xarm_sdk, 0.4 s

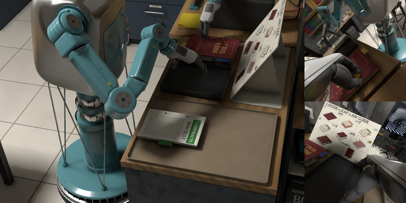R 443 -20 103, 1 33 -94, 100 -4 0, 96, tips 15 -12 123, 21 106 124, 4 106 125. L 430 330 47, 0 0 -100, 7 100 0, 14, tips 16 -33 124, 24 -61 125, 7 -63 125. Base. Camera 806 -1446 1143, -27 73 -63, 95 30 -5
right.set_servo_cartesian([443.1, -20.2, 103.1, 179.9, -19.2, 88.0])
right.set_gripper_position(850)
right.move_thumb(15.0, -12.0, 123.1)
right.move_index(21.2, 105.6, 124.2)
right.move_middle(4.0, 106.3, 125.3)
left.set_servo_cartesian([430.1, 330.4, 46.8, 179.8, -0.1, 176.1])
left.set_gripper_position(123)
left.move_thumb(15.8, -33.1, 123.9)
left.move_index(23.9, -61.5, 125.0)
left.move_middle(7.0, -62.5, 125.1)
base.move(0.0, 0.0, 0.0)

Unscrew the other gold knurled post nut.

right.set_servo_cartesian([443.0, -20.2, 103.6, 180.0, -19.3, 88.0])
left.set_servo_cartesian([431.1, 329.3, 47.2, 180.0, -0.4, 123.2])
left.set_gripper_position(129)
left.move_thumb(15.7, -33.4, 123.7)
left.move_index(23.8, -61.5, 124.9)
left.move_middle(6.8, -63.2, 125.0)
base.move(-0.2, 0.1, 0.0)
